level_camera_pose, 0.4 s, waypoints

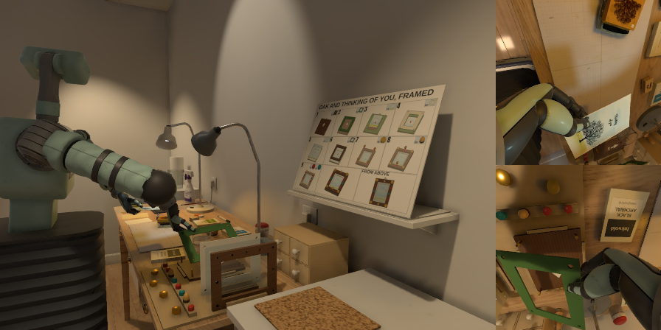R -191 316 1036, 89 36 -29, -21 88 43, 0, tips 13 35 105, 18 44 106, 3 45 105. L -473 303 1340, 91 8 -41, 8 -100 -4, 0, tips 13 -34 104, 17 -43 105, 4 -42 105. Base. Camera 445, 0 9 100, 100 1 0
R452579509589536471479588543000t500500500i500500500m500500500 L382576585591508459508400496000t500500500i500500500m500500500 B500500500

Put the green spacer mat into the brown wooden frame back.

R450588514592517465490597520000t506531483i497478488m501491495 L382576585591508459507400497000t501490496i499505498m500504498
